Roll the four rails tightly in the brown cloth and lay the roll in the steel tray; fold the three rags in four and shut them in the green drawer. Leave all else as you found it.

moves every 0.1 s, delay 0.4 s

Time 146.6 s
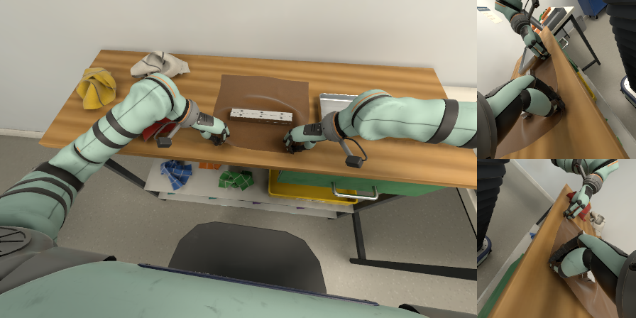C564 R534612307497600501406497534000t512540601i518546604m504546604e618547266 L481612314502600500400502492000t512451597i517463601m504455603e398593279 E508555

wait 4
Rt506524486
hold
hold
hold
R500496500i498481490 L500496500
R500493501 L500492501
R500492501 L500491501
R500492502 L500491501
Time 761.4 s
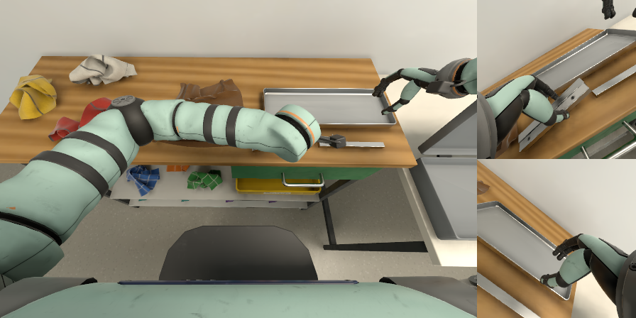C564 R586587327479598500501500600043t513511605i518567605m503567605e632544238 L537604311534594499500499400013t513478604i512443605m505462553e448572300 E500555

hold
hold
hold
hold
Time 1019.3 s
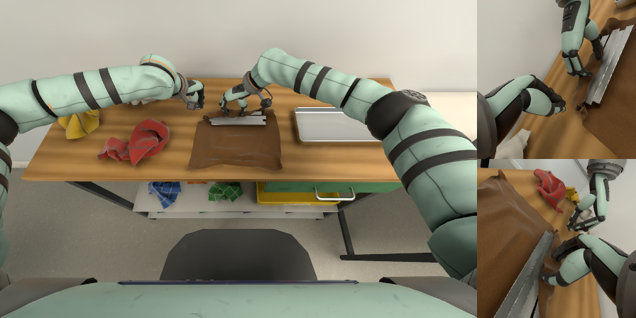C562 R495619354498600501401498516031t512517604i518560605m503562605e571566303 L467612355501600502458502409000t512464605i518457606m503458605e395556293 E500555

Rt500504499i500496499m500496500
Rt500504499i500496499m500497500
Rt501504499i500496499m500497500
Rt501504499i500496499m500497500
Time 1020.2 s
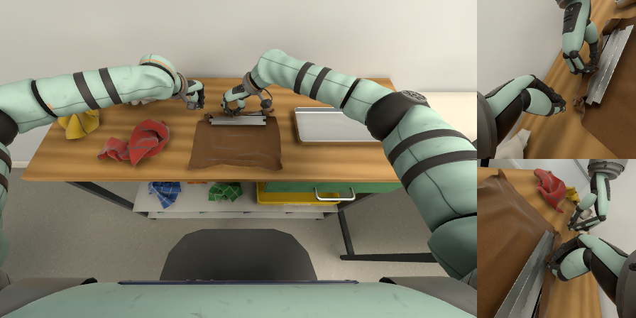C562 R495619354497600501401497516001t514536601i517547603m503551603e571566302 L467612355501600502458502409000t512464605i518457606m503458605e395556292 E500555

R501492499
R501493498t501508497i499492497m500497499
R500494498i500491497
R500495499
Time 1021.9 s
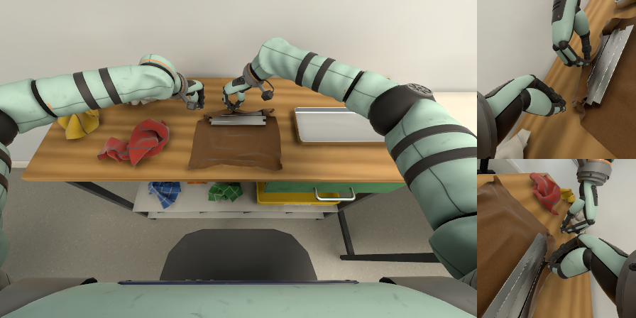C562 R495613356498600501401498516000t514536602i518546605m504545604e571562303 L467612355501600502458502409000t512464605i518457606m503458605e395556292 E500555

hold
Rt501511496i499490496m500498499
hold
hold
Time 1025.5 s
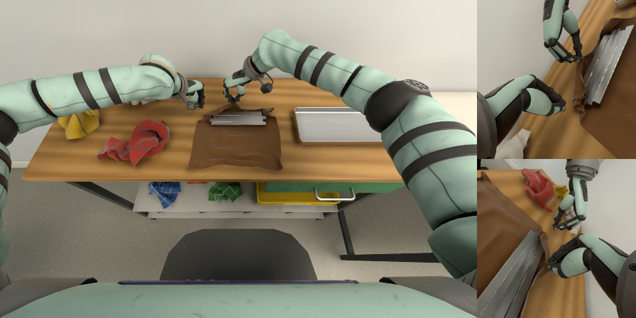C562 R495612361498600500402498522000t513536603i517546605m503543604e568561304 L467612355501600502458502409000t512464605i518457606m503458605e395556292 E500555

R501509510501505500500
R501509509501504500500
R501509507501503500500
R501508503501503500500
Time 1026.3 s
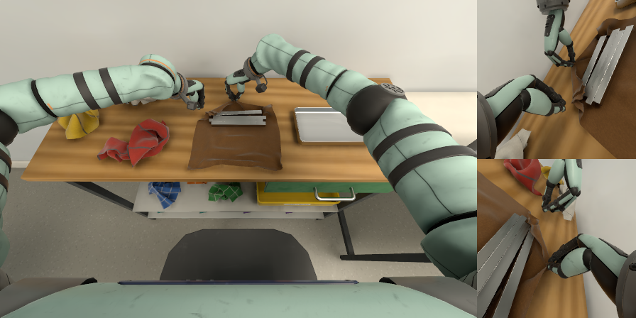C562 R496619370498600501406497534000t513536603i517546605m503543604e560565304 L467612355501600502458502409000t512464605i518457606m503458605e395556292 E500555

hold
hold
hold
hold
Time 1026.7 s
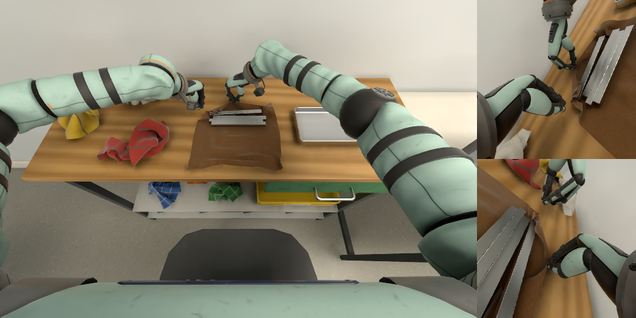C562 R496621371498600501407498536000t513536603i517546605m503543604e559566304 L467612355501600502458502409000t512464605i518457606m503458605e395556292 E500555

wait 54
R500500499 L501498499500497500500
R500501499 L501498499500494500500
R501500498t501507497i500493497m500501500 Lt501499499i500501499m500499500
R501499498t500497500i500501499m500506501 L500498499501499500500t501504500i500496500m500495500
Rt499491502i500506500m500509502 Lt500507500i500492501m500493500
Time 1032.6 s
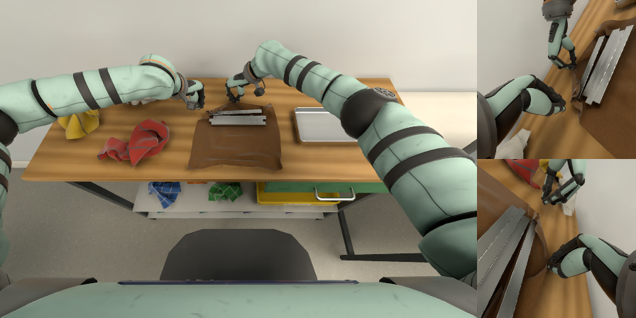C562 R496621371498600501407497536000t513536603i517546605m503543604e559566304 L467612355501600502459502409000t512464605i518457606m503458605e395556292 E500555

Rt499490501i500507500m500508501 Lt501506500i500494500
Rt500491501 Lt500504500i499497500
Rt500496500
hold
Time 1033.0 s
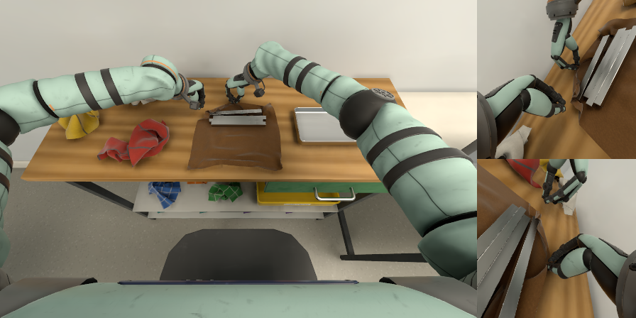C562 R496622371498600501407497536000t513534603i518547605m503546604e558566304 L467612355501600503463503407000t512466604i519455605m503455605e396556293 E500555

Rt500497500i500503500m500503500 Lt500502500i500498500m500498500
R501497498t500495500i500505500m500505500 Lt500504500i500496500m500495500
R502496498t500497500i500503500m500503500 L501499499t500502500i500498500m500498500
R503492498t500497500i500503500m500503500 L502499500t500504500i500496500m500496500
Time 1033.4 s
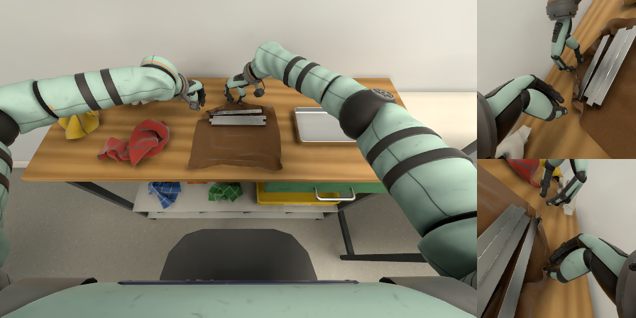C562 R496622371498600501407497536015t513526604i518553605m503553605e558566304 L467612355501600503463503407007t513471605i518451606m503451605e396556292 E500555

R504488498t500498500i500502500m500503500 L503499500t500502500i500498500m500498500
R505486497 L504498500t500504500i500496500m500496500
R504486497t500498500i500502500e506491502 L504498500t500502500i500498500m500498500
R504486498 L504498500t500504500i500497500m500497500
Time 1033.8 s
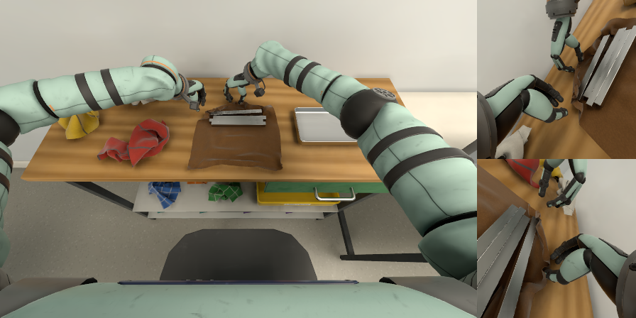C562 R496621371498600501407497536022t512522604i518557605m503556605e559566304 L467612355501600503463503407013t512473605i518448606m503448605e396556292 E500555

R505487498500501500500 L504498500
R508491496499507500500 L504499500
R510495494499513501500 L505500499
R511496493499516501500 L506500499
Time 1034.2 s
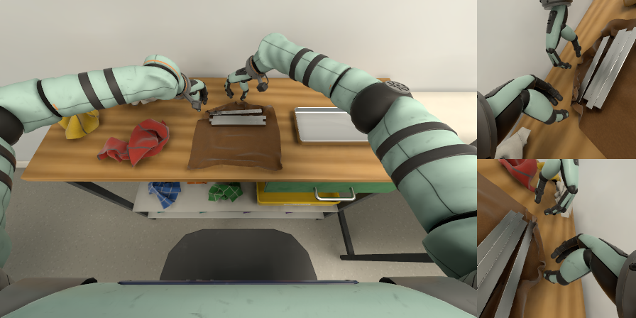C562 R497616370498600501407497536026t512520604i518559605m503559605e562563304 L469612355501600503463503407020t512477605i518444606m503444605e397557293 E500555

R511497493499516501500 L506500500
R511497493499516502500 L505499500
R511497493499516502500 L505499500i500499500m500499500
R511497494499516501500 L505500500
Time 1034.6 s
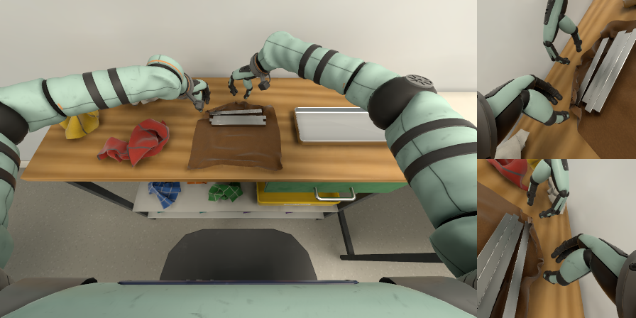C562 R501613369497600501414497552027t512519604i518560605m503559605e572559304 L471612356501600503463503407024t512479604i518443606m503442605e399557294 E500555

R511498494499516501500 L505500500
R511498494499516501500 L505500500
R511497494499516500500e506491499 L505500500t501501500
R511497493499517500500 L505500500
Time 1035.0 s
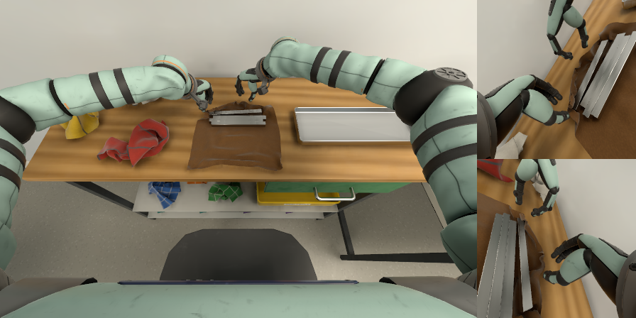C562 R506613366495600500430496571027t512519604i518560605m503559605e579554303 L473613356501600503463503407025t512479604i518442606m503442605e400558295 E500555

R510498493499516501500 L505500500
R508499494499515501500 L503502499
R505500494499514501500 L501504499
R504501494500513500500 L500504499
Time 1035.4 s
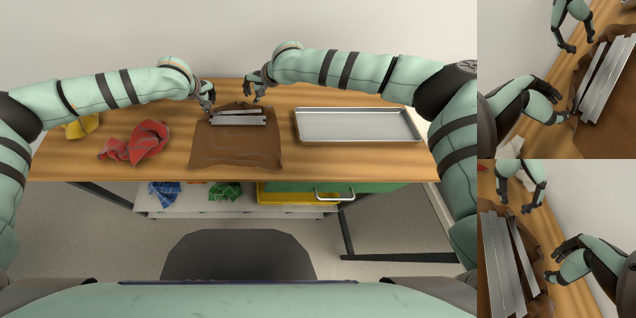C562 R510612365495600501447497585027t512519604i518560605m503559605e583552302 L475613357501600503463503407025t513480604i518442606m503442605e402559296 E500555

R504501494500513500500 L500504499
R504501494500513501500 L501505499
R504500494500513501500 L501505498
R504500495500513500500 L501505498
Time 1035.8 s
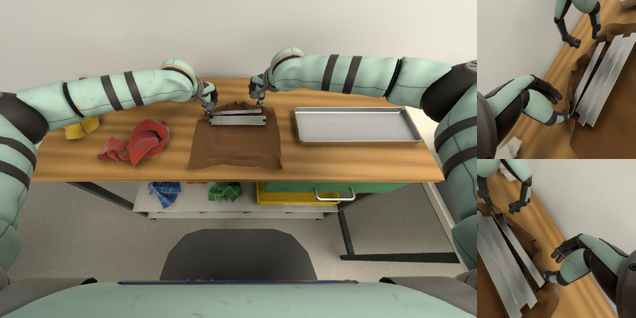C562 R513613362493600501467497594027t512519604i518560605m503559605e585551301 L476615357501600503463503407026t513480604i518442606m503442605e403560296 E500555

R503501495500512500500 L501504499
R502500496500507500500
L500499499
hold
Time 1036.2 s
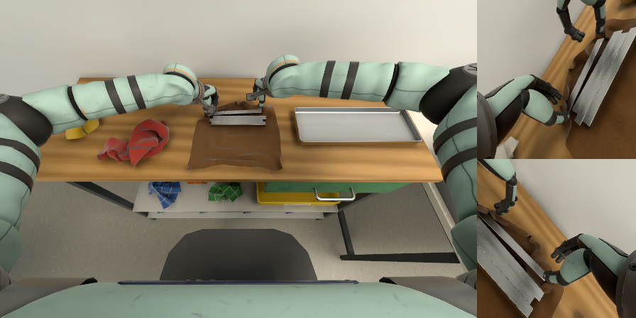C562 R515614360493600502487497599027t512519604i518560605m503559605e586552301 L476618357501600503463503407026t513480604i518442606m503442605e404562296 E500555

hold
Lt500498500i500503500m500501500
Lt500492498i500506498m501503499
Lt500495500i500504500m500504500
Lt500496499i500503499m500502499
Lt500502501i500500501m500501501
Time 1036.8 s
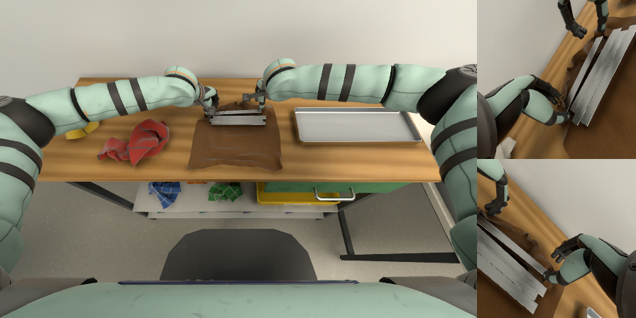C562 R516614359493600503496497600027t512519604i518560605m503559605e585553301 L476619357501600503463503407026t513480604i518442606m503442605e404563296 E500555

Lt500499500i500501500m500501500
Lt500493499i500505499m500503500
Lt501486496i499510497m500505498
Lt501487496m500505498
Lt501489497i500507498m500505499
Lt501493497
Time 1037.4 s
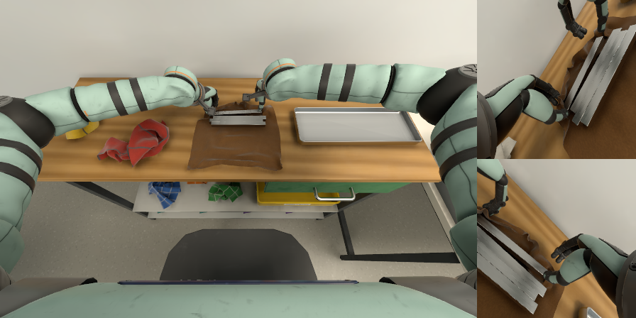C562 R516614359493600503495497600027t512519604i518560605m503559605e585553301 L476619357501600503463503407017t513475604i518446605m503445605e404563296 E500555

Lt501493497i500506498
Lt501492497i499507497m500503499
hold
L500497499
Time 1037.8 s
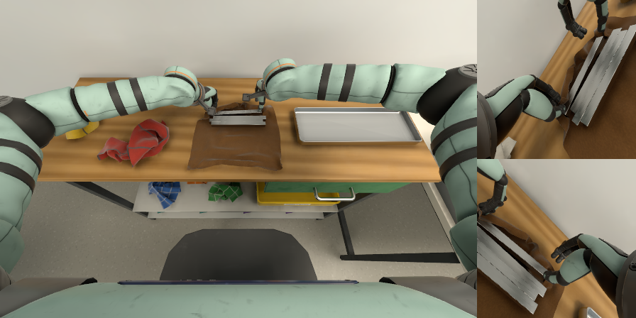C562 R516614359493600503495497600027t512519604i518560605m503559605e585553301 L476619357501600503463503407001t513466602i517453604m503450603e404563296 E500555

L500495499i500508497
L500494499
L501493498
L501493498t501492497
L500493499
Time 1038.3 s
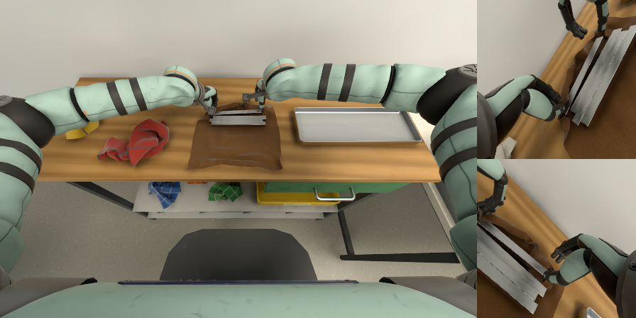C562 R516614359493600503495497600027t512519604i518560605m503559605e585553301 L476618357501600503463503407000t513465602i517453604m503453603e404562296 E500555

L500494499
Lt501491497
hold
hold
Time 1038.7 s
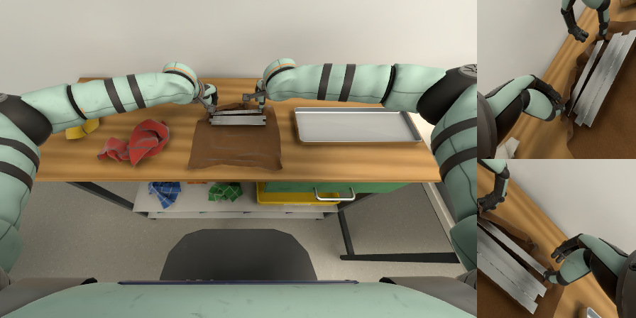C562 R516614359493600503495497600027t512519604i518560605m503559605e585553301 L476616357501600503463503407000t513465602i518453604m503453603e404561296 E500555

hold
L496498503500505500500m501503499
L492497507500509500500i499509497
L490496508500511500500
L491496508500511500500
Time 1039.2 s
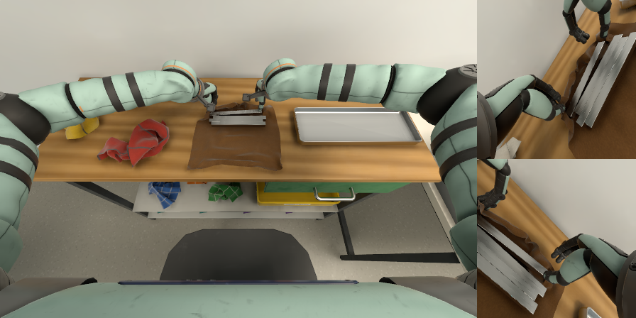C562 R516614359493600503495497600027t512519604i518560605m503559605e585553301 L476616357501600503463503407000t513465602i518453604m503453603e403561297 E500555

L492499507500511500500i500509497
L492502506500511500500t502490496
L492503506500511500500
L492503506500510500500
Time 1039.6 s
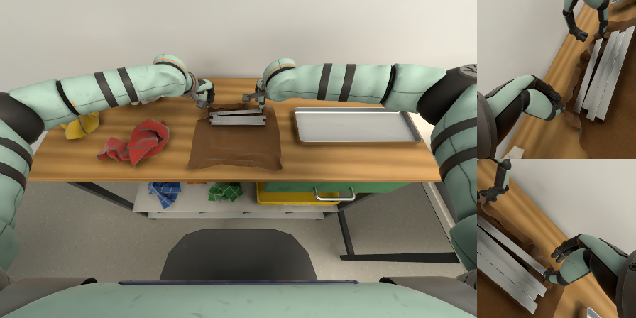C562 R516614359493600503495497600027t512519604i518560605m503559605e585553301 L473615360501600503451503413000t513465602i517453604m504453604e402559296 E500555

L492504506500510500500
L493504506500510500500i500509496
L494504505501509500500
L495505503501508500500
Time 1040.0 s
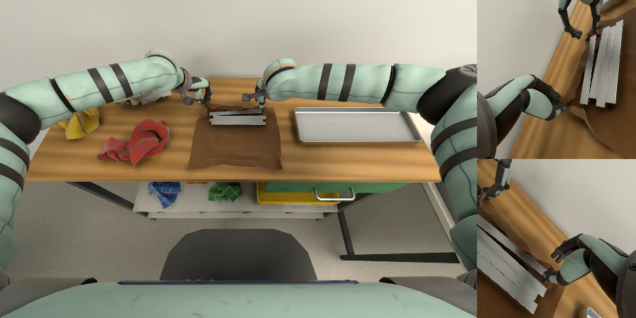C562 R516614359493600503495497600027t512519604i518560605m503559605e585553301 L469617364502600502436502423000t513465603i517453605m504453604e401559295 E500555

L495505502500507500500
L496505501500506500500
L497503500
L499499500500501500500
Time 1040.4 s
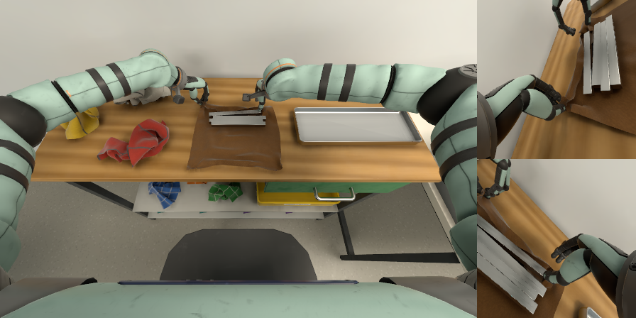C562 R516614359493600503495497600027t512519604i518560605m503559605e585553301 L467619366502600502427503432000t513465603i518453605m504454603e402561295 E500555

L500498499
hold
hold
R502498500500493500500
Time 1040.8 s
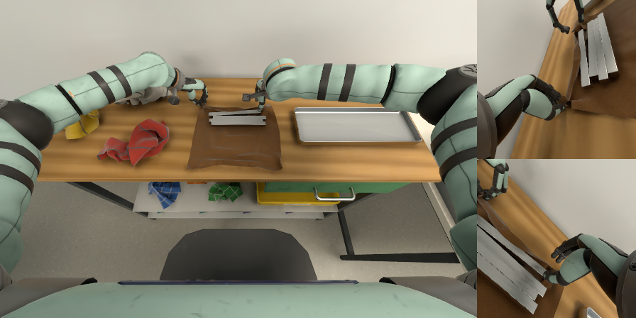C562 R516614359493600503495497600027t512519604i518560605m503559605e585553301 L465621367502600502422503437000t513464602i519453605m504455603e403563295 E500555

R505498501500485499500
R507498502500483499500
R507498502500483499500t500499500m500501500e508494497
R507497502500483499500
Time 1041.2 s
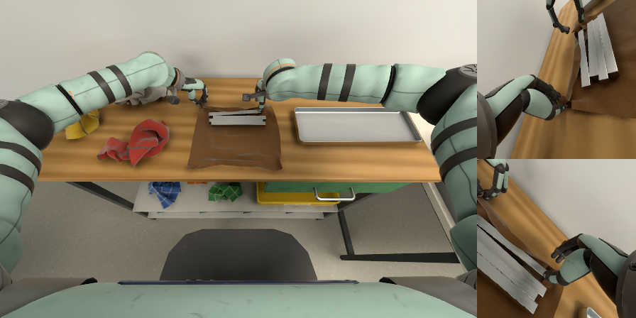C562 R516614360493600502491497600027t512519604i518560605m503559605e586553301 L465621367502600502422503438000t513464602i519453605m504455603e403564295 E500555

R506497502500483499500
R506498501500483500500
R507498502501483500500i500501500
R506497502501482499500
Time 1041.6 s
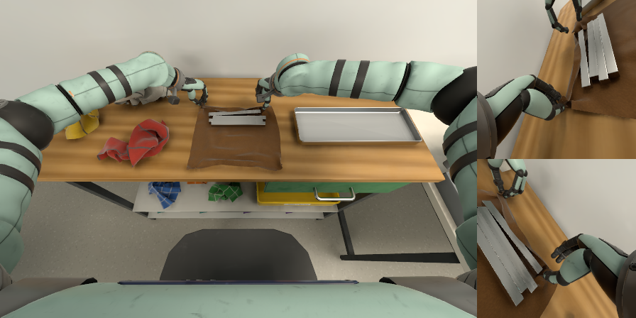C562 R519614361494600501465497594028t512519604i518560605m503560605e590550299 L465621367502600502422503438000t513464602i519453605m504455603e403564295 E500555

R506497502500483499500
R505499501501484499500
R504502501501485499500
R504503501501485500500
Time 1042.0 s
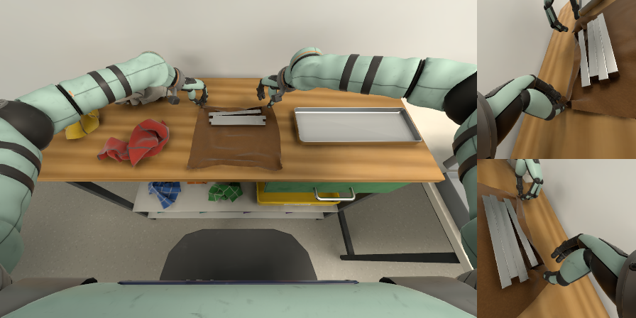C562 R522614362495600500445497583029t512519604i518560605m503560605e592550298 L465621367502600502422503438000t513464602i519453605m504455603e403564295 E500555

R504503501501485500500
R504503501501485499500
R503504500501485499500
R503504500501485499500
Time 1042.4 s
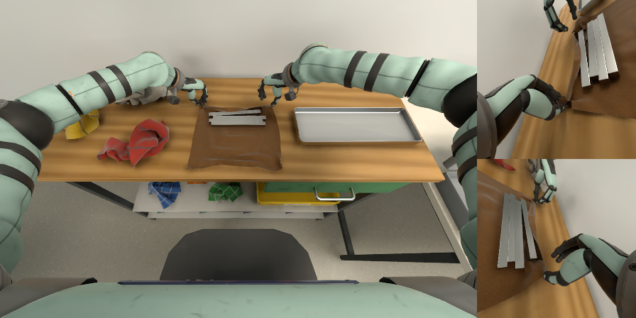C562 R524614363496600500426497568029t512519604i518561605m503560605e593551298 L465621367502600502422503438000t513464602i519453605m504455603e403563295 E500555

R503503501501486499500
R502505500501492500500
R501506499
R500506499
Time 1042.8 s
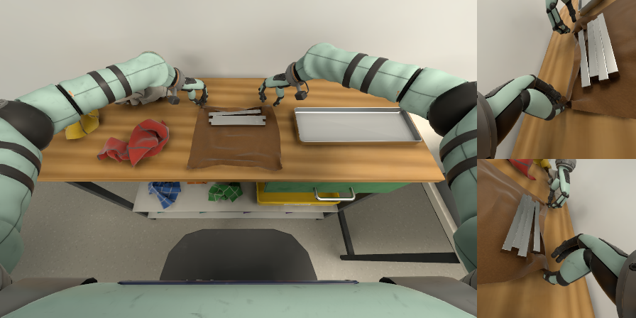C562 R526617364497600501412497546029t512519604i518561605m503560605e591558297 L465621367502600502422503438000t513464602i519453605m504455603e403563295 E500555

R499507499500500499500
R499507499
R500506499
R500503499
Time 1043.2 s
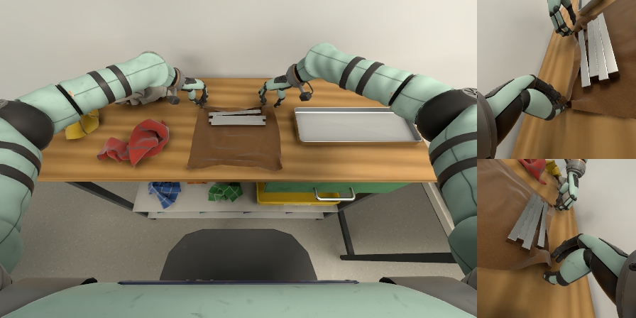C562 R526620365497600501408497540029t512519604i518561605m503560605e589561297 L465621367502600502422503438000t513464602i519453605m504455603e403563295 E500555

hold
hold
Rt501501500i500498500m500498500
Ri500499500m500499500
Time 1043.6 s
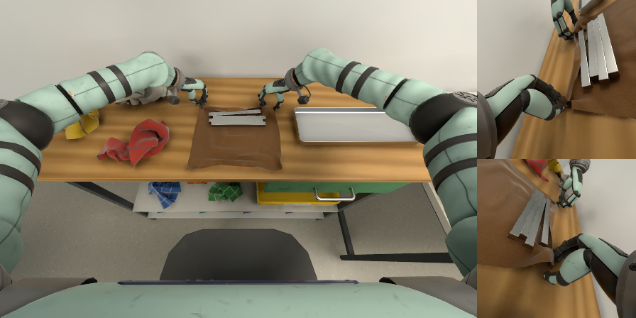C562 R526622365498600501408497540029t512519604i518561605m503560605e588563298 L465621367502600502422503438000t513464602i519453605m504455603e403564295 E500555

Rt501507499i500495499m500498499
Rt501513497i499492498m500496499
Rt501516497i499491498m500495499
Rt501513497i500493498
Rt499492502i500505501m500502501
Rt499491503i500504502m500500501
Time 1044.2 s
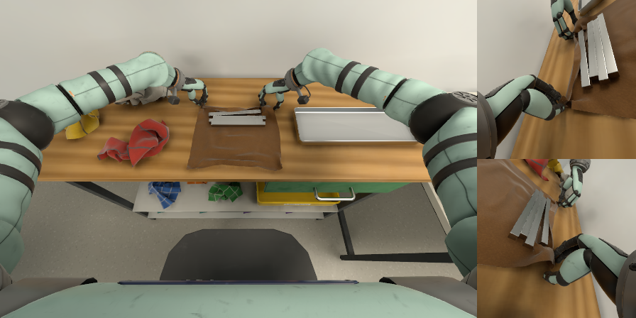C562 R526622365498600501408498540027t513519604i518559605m503559605e588563298 L465621368502600502422503438000t513464602i519453605m504455603e403564296 E500555

Rt500496502i500503502
Rt501506499i500495499m500498499
Rt501513496i500490497m500495498
hold
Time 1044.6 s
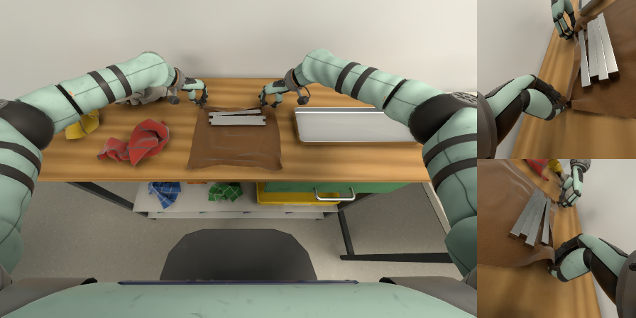C562 R526623365498600501408498540008t513532602i518551603m503555604e588563297 L465621367502600502422503438000t513464602i519453605m504455603e403563295 E500555

hold
Rm500498500
Ri500496499
Rt501505498m500498500
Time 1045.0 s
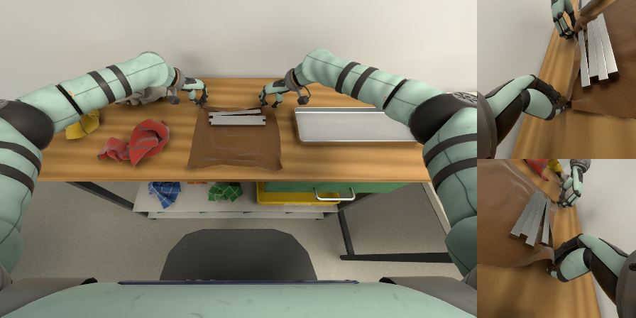C562 R526623365498600501408498540007t513532602i517550604m503554604e588563298 L465621367502600502422503438000t513464602i519453605m504455603e403564295 E500555

Ri500495499
Rt501505499m500498500
R499497498
R499496498t501506498i499494498
R500495499t501507498i499493498m500498500
R500495499
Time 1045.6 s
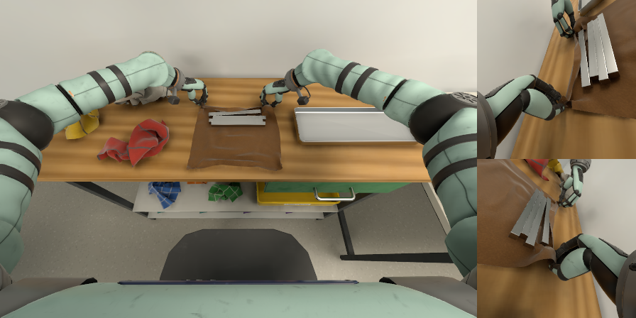C562 R526623365498600501408498540000t513537601i518548603m503549603e588563298 L465621367502600502422503438000t513464602i519453605m504455603e403563295 E500555

R500495499
R500496499t501508497i500492497m500498500
R500497499
hold
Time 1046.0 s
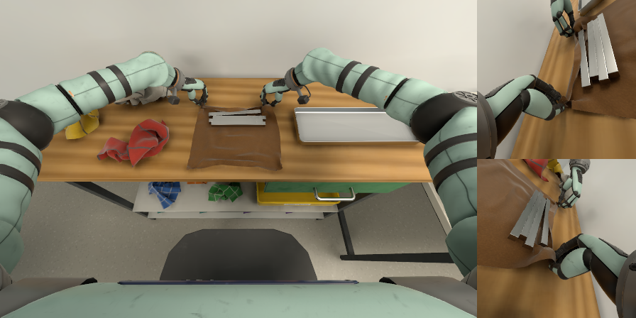C562 R526622365498600501408498540000t513538601i517548604m503547603e588562298 L465621367502600502422503438000t513464602i519453605m504455603e403563295 E500555

Ri499491497
hold
Rt501508497m500499499
hold
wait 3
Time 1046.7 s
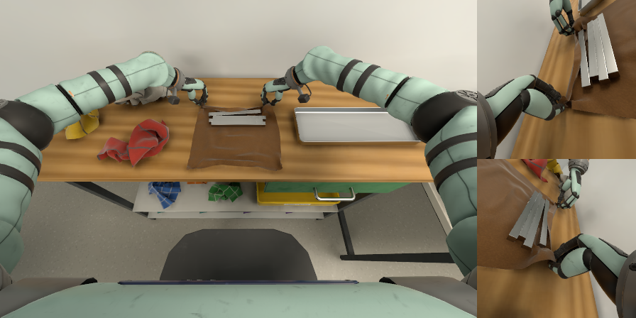C562 R526621365498600501408498540000t513538602i518548605m503545603e589562298 L465621367502600502422503438000t513464602i519453605m504455603e403563295 E500555

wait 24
R500498501 L499498500
R501498503 L499498502
R502498505 L498499503
R502499505 L498499503
R502499505 L498498503
R502498505 L498498503
R501498504 L498498503
R501499504 L498498503
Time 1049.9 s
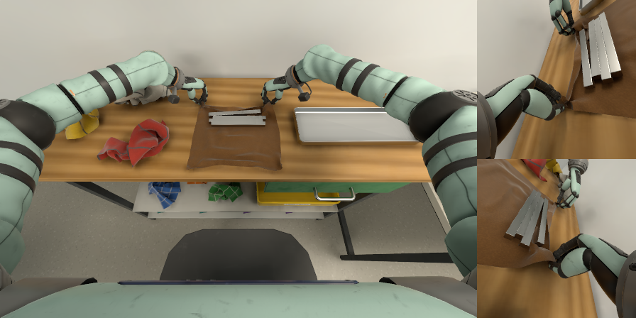C562 R526621366498600501408497540000t513538602i518548605m503545603e587562298 L465621369502600502422503438000t513464602i519453605m504455603e403564296 E500555

R502499505 L498499503
R502499505 L498499503
R501498505 L498498503
R502498504501500500500 L498498503
